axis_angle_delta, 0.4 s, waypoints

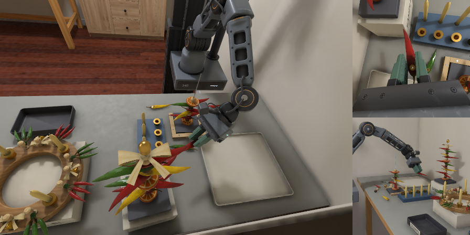R 614 -110 952, 26 -66 -71, -93 -36 -1, 18. Base. Camera 854 -262 1392, -59 18 -78, 13 98 13

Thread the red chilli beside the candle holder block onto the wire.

position: -4.6 1.3 8.7; rotation: -0.05 0.03 1.00 3.5; gripper: 1.5
base: 0.0 0.0 0.0
